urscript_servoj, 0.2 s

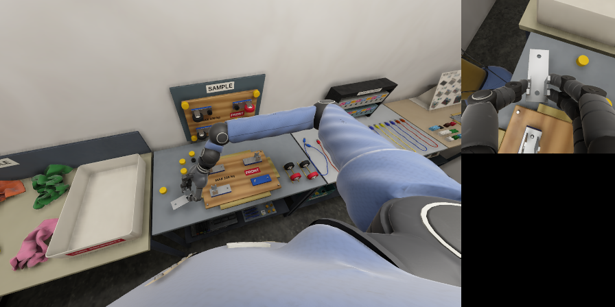R joints 68 31 -93 124 -56 -13 153, 470 114 149, -16 52 -84, 95 32 2, 29, tips 0 -26 176, 15 25 178, -15 25 178. Torso joints 856. Camera 130 -21 864, 60 -13 -79, -22 -98 0
servoj([1.1817, 0.5477, -1.6196, 2.1636, -0.9835, -0.2242, 2.6779])
rq_move(207)
set_thumb([0.000, -0.026, 0.176])
set_index([0.015, 0.025, 0.178])
set_middle([-0.015, 0.025, 0.178])
set_torso([0.856])

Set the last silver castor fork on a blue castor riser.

servoj([1.1792, 0.6509, -1.6145, 2.1982, -0.9795, -0.2009, 2.6429])
rq_move(232)
set_thumb([0.000, -0.004, 0.167])
set_index([0.015, 0.007, 0.172])
set_middle([-0.015, 0.006, 0.172])
set_torso([0.857])
